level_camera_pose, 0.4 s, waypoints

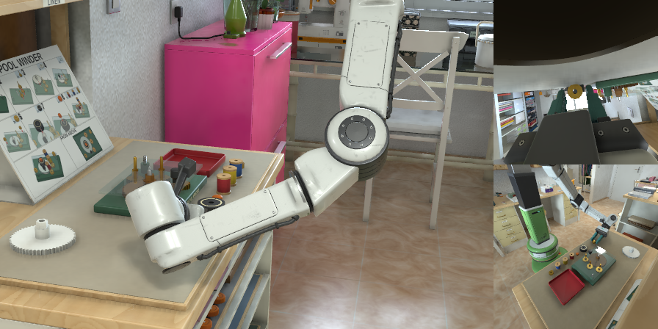R -88 519 1195, 19 48 86, -98 0 21, 39. Base. Camera 554, 1 32 95, 100 -3 0
R478630549519548586402500521039 B500500500

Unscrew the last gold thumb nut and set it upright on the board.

R478631549519548586402500521000
